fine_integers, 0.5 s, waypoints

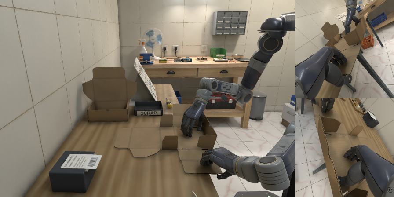R 475 -19 817, 1 0 -100, 72 70 1, 66, tips 14 10 124, 20 89 125, 4 94 124, -12 92 122, -27 93 108. L 461 251 808, 21 -43 -88, -40 79 -47, 42, tips 15 -18 124, 21 -75 125, 4 -75 125, -12 -76 122, -28 -77 110. Base. Camera 699 874 1289, 0 -95 -32, -100 1 -1
47490,-1904,81664,12189,28789,23,6620,1433,1039,12449,1997,8941,12489,368,9377,12423,-1249,9185,12198,-2732,9293,10785,46091,25102,80820,-6777,28663,-7248,4182,1476,-1824,12433,2089,-7521,12502,390,-7491,12495,-1247,-7560,12183,-2768,-7747,10963,0,0,0

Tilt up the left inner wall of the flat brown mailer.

46968,-2124,79922,12235,29044,-478,7270,1531,331,12453,2098,9068,12506,372,9088,12555,-1245,9119,12194,-2731,9319,10765,46407,22158,87528,-6793,28659,-7198,4172,1467,-1852,12429,2106,-7482,12508,397,-7413,12497,-1245,-7568,12182,-2741,-7674,10961,7,3,-2
